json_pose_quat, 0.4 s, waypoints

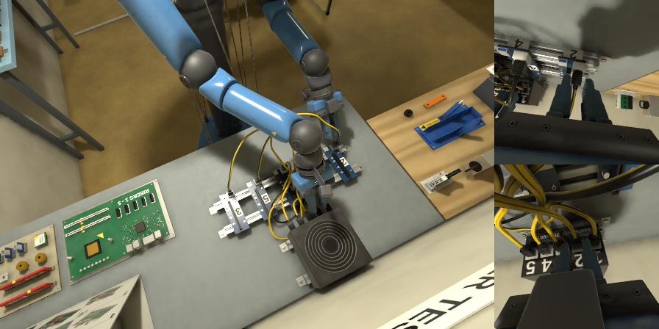R 664 37 97, 52 1 -85, -1 100 0, 20. L 485 205 78, 73 0 -69, -1 100 0, 20. Base. Camera 762 -170 777, -39 11 -91, 41 91 -7
{"right": {"position": [0.664, 0.037, 0.097], "rotation": [0.273, -0.007, 0.962, 0.002], "gripper": 0.020}, "left": {"position": [0.485, 0.205, 0.078], "rotation": [0.396, -0.005, 0.918, -0.001], "gripper": 0.020}, "base": [0.000, 0.000, 0.000]}

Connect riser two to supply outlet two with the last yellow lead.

{"right": {"position": [0.636, 0.034, 0.141], "rotation": [0.273, -0.003, 0.962, 0.000]}, "left": {"position": [0.447, 0.207, 0.115], "rotation": [0.396, -0.007, 0.918, 0.000]}}
